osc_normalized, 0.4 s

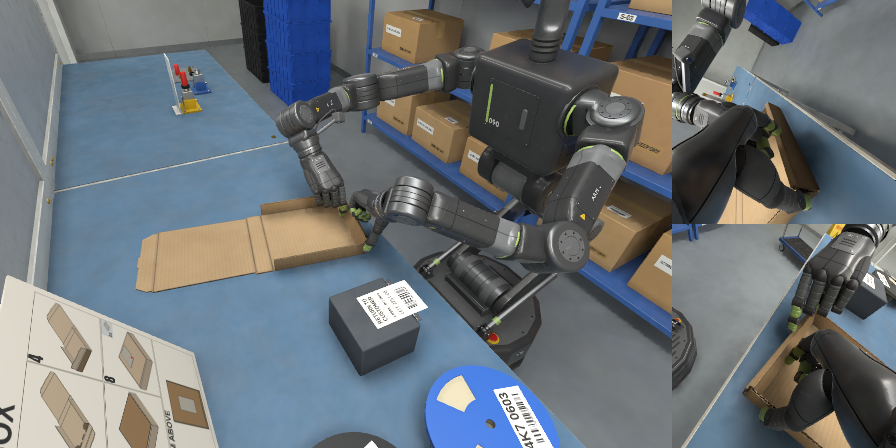R 585 -57 829, -19 -5 -98, -5 100 -4, 43, tips 18 7 124, 12 86 125, 6 43 75, -10 40 66, -21 40 59. L 578 72 838, 24 -26 -93, 35 92 -17, 60, tips 16 5 124, 13 -97 125, 6 -43 74, -10 -40 66, -22 -39 59. Base. Camera 949 631 1386, -37 -69 -62, -89 46 2

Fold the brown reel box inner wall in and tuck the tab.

[-0.030, 0.000, -0.007, -0.079, 0.085, 0.183, 0.42, -0.007, 0.005, -0.005, 0.007, 0.004, 0.004, 0.000, 0.000, 0.000, 0.000, 0.000, 0.000, 0.000, 0.000, 0.000, 0.000, 0.005, 0.000, 0.000, 0.000, 0.000, 0.07, -0.008, -0.002, 0.001, 0.010, -0.003, 0.001, 0.000, 0.000, 0.000, 0.000, 0.000, 0.000, 0.000, 0.000, 0.000, 0.000, 0.000, 0.000]
